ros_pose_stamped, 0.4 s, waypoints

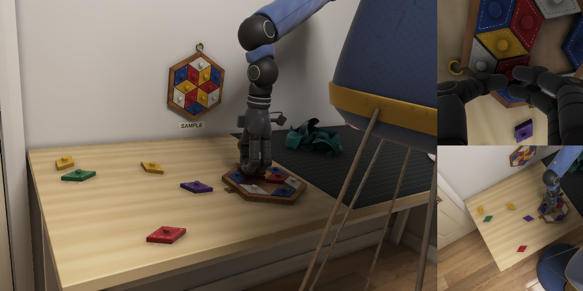R 477 -137 831, -3 0 -100, -86 50 2, 3, tips 0 -15 158, 15 13 160, -15 8 159. Base. Camera -49 601 1216, 62 -71 -34, -72 -69 12
pose: {position: {x: 0.4768, y: -0.1369, z: 0.8307}, orientation: {x: 0.498, y: -0.867, z: -0.007, w: 0.011}}
gripper: {position: 0.0026}
thumb: {thumb_x: 0.0000, thumb_y: -0.0149, thumb_z: 0.1581}
index: {index_x: 0.0152, index_y: 0.0126, index_z: 0.1603}
middle: {middle_x: -0.0152, middle_y: 0.0080, middle_z: 0.1591}
base: {forward: 0.0000, left: 0.0000, turn_left: 0.000}

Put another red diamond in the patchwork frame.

pose: {position: {x: 0.4794, y: -0.1381, z: 0.8208}, orientation: {x: 0.498, y: -0.867, z: -0.007, w: 0.010}}
gripper: {position: 0.0000}
thumb: {thumb_x: 0.0000, thumb_y: -0.0127, thumb_z: 0.1567}
index: {index_x: 0.0152, index_y: 0.0072, index_z: 0.1578}
middle: {middle_x: -0.0152, middle_y: 0.0085, middle_z: 0.1589}
